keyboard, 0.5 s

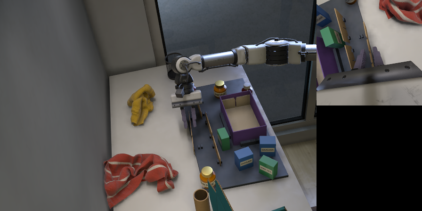R -48 1022 1042, 1 85 -52, -100 0 -3, 22. Base. Camera 1094, -11 65 75, 99 16 0

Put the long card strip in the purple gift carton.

> f16 x20
